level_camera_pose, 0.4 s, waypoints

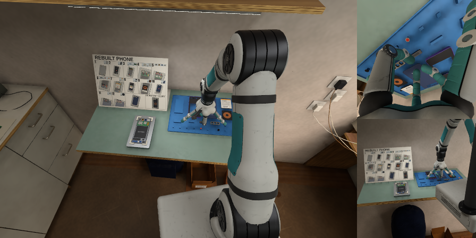R 138 766 591, 1 100 8, 8 -8 99, 23, tips 0 -19 133, 113 -36 129, 11 15 133, -11 16 133, -111 -36 131. Base. Camera 817, 0 80 61, 100 0 0
R535691398501600508508492599023t500500500i500500500m500500500r500500500l500500500 B500500500

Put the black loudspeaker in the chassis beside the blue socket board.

R535696398501600508508492599019t500502499i499500501m499499499r501498498l499500499
